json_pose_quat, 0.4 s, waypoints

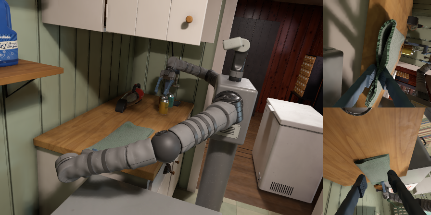R 435 -240 197, 10 68 -73, -99 14 0, 46. L 523 367 10, -5 -93 -38, -2 -38 93, 5. Camera 140 1185 579, 18 -93 -32, -96 -23 14
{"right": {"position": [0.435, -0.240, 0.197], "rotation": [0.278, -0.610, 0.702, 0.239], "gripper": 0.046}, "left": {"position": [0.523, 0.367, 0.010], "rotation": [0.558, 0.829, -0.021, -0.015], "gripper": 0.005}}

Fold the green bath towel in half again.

{"right": {"position": [0.435, -0.240, 0.196]}, "left": {"position": [0.521, 0.329, 0.058], "rotation": [0.443, 0.896, -0.023, -0.012], "gripper": 0.000}}
